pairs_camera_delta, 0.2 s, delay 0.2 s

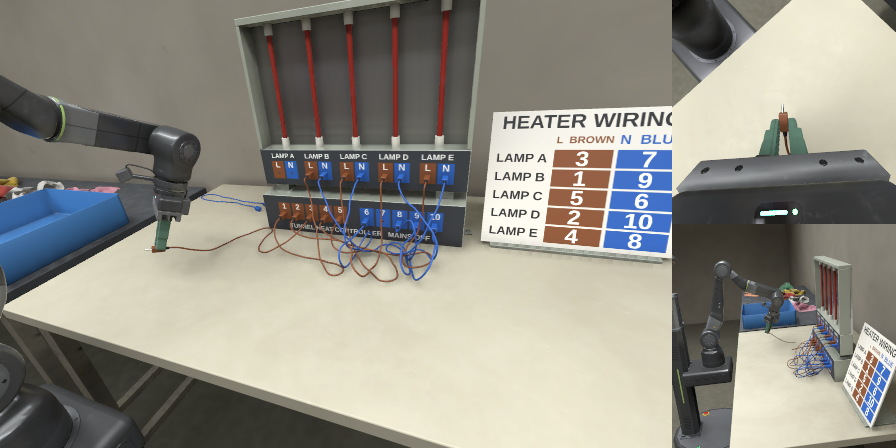R -404 43 745, -28 93 23, -52 -35 78, 12. Base. Camera 430, -9 -89 -45

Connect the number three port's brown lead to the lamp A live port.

position x=+50 y=-44 z=+9 rotation rx=+2.9 ry=+31.1 rz=+15.9 grip=-12 | base forward=+0 left=+0 turn_left=+0.0
